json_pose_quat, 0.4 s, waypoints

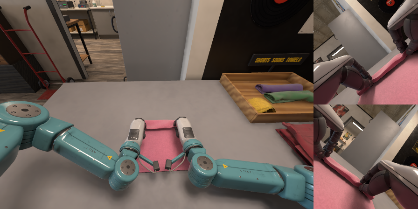R 516 -87 850, 67 10 -74, 74 2 67, 0, tips 15 36 125, 22 51 126, 4 51 127. L 509 59 851, 67 -9 -74, -74 -1 -67, 0, tips 16 -38 125, 22 -49 125, 6 -50 126. Base. Head 0 43. Camera 185 0 1285, 73 0 -68, 0 -100 0
{"right": {"position": [0.516, -0.087, 0.850], "rotation": [0.222, 0.640, 0.677, 0.287], "gripper": 0.000, "thumb": [0.015, 0.036, 0.125], "index": [0.022, 0.051, 0.126], "middle": [0.004, 0.051, 0.127]}, "left": {"position": [0.509, 0.059, 0.851], "rotation": [0.224, -0.653, 0.665, -0.285], "gripper": 0.000, "thumb": [0.016, -0.038, 0.125], "index": [0.022, -0.049, 0.125], "middle": [0.006, -0.050, 0.126]}, "base": [0.000, 0.000, 0.000], "head": [0.000, 0.749]}

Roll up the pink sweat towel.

{"right": {"position": [0.516, -0.087, 0.854], "rotation": [0.217, 0.642, 0.679, 0.282], "thumb": [0.017, 0.053, 0.117], "index": [0.020, 0.045, 0.122], "middle": [0.004, 0.049, 0.123]}, "left": {"position": [0.508, 0.059, 0.850], "rotation": [0.220, -0.654, 0.667, -0.280], "thumb": [0.020, -0.074, 0.107], "index": [0.018, -0.026, 0.113], "middle": [0.005, -0.037, 0.119]}, "head": [-0.003, 0.749]}
